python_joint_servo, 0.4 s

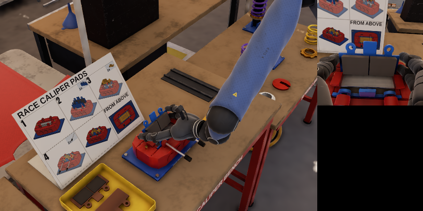R joints 117 5 -127 116 -66 -52 -70, 843 70 105, 90 6 -44, 7 -100 0, 130, tips 0 -79 177, 15 74 179, -15 74 178. Torso joints 589. Base. Camera 220 689 1000, 52 -52 -68, -72 -69 -2
arm.servo_j([2.046, 0.086, -2.214, 2.028, -1.160, -0.901, -1.226])
arm.gripper.move(0.130)
arm.move_thumb(0.000, -0.079, 0.177)
arm.move_index(0.015, 0.074, 0.179)
arm.move_middle(-0.015, 0.074, 0.178)
torso.move(0.589)
base.move(0.000, 0.000, 0.000)

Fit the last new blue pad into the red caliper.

arm.servo_j([2.059, 0.084, -2.204, 2.048, -1.185, -0.892, -1.197])
arm.gripper.move(0.144)
arm.move_thumb(0.000, -0.084, 0.177)
arm.move_index(0.015, 0.081, 0.179)
arm.move_middle(-0.015, 0.082, 0.178)
